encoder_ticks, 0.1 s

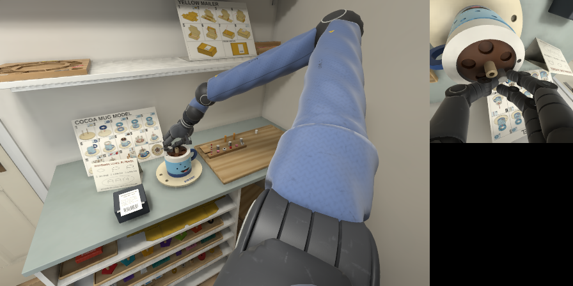R joints 0 114 -21 118 -28 -2 58, 682 -645 159, 58 5 -81, 37 87 32, 3, tips 0 -16 176, 15 18 178, -15 1 174. Torso joints 726. Base. Head -60 32. Camera 99 -87 664, 43 -73 -53, -86 -51 0
2051,3347,1810,3387,1730,2023,2704,3,0,-16,176,15,18,178,-15,1,174,726,0,0,2048,1370,2408

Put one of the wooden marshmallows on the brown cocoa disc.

2051,3347,1810,3387,1730,2023,2704,5,0,-18,176,15,19,178,-15,3,174,726,0,0,2048,1370,2408
